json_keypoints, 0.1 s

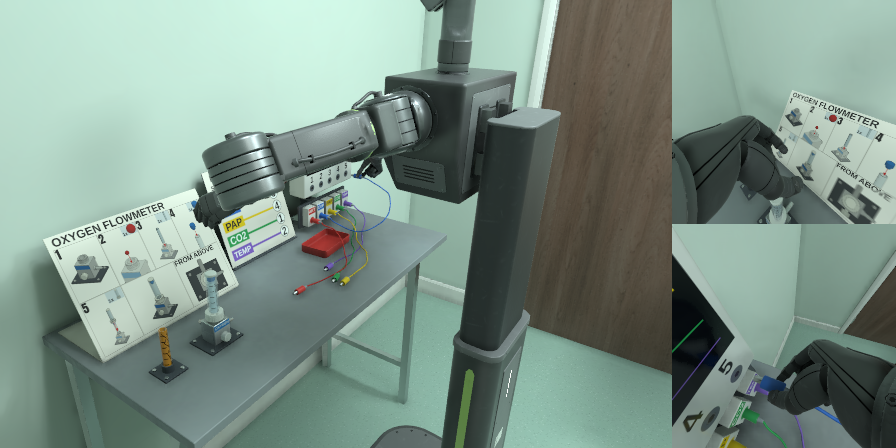R 601 -492 167, 52 38 -77, 4 -91 -42, 5, tips 15 27 105, 15 51 105, 5 38 53, -9 36 47, -18 35 43. L 435 329 311, 58 -27 -77, -42 -91 0, 21, tips 13 -16 104, 13 -63 106, 5 -36 62, -8 -34 55, -18 -33 50. Base. Camera -386 964 736, 55 -73 -40, -80 -61 1
{"right": {"points": [538.6, -537.4, 258.9, 600.1, -481.0, 171.7, 601.0, -503.5, 161.3], "thumb": [14.8, 26.9, 104.6], "index": [14.5, 50.8, 105.3], "middle": [5.4, 38.0, 53.0], "ring": [-8.9, 35.9, 47.0], "little": [-18.3, 34.6, 43.2]}, "left": {"points": [365.0, 361.9, 403.6, 426.0, 310.7, 311.5, 443.3, 348.1, 311.3], "thumb": [12.7, -15.7, 104.2], "index": [12.9, -62.8, 105.6], "middle": [4.8, -36.2, 62.2], "ring": [-8.1, -33.9, 55.5], "little": [-18.0, -32.7, 49.9]}, "base": [0.0, 0.0, 0.000]}

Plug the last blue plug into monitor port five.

{"right": {"points": [551.6, -534.7, 258.7, 613.6, -480.5, 170.8, 614.4, -498.7, 162.5], "thumb": [15.8, 42.8, 99.6], "index": [16.0, 36.0, 99.5], "middle": [5.4, 38.0, 52.9], "ring": [-9.1, 36.2, 46.9], "little": [-17.7, 33.8, 43.9]}, "left": {"points": [365.1, 361.9, 403.6, 426.1, 310.8, 311.4, 443.3, 348.0, 311.3], "thumb": [12.8, -15.9, 104.2], "index": [12.7, -62.9, 104.8], "middle": [4.8, -36.7, 61.8], "ring": [-8.1, -34.2, 55.4], "little": [-17.8, -32.7, 49.6]}, "base": [0.1, -0.2, 0.000]}
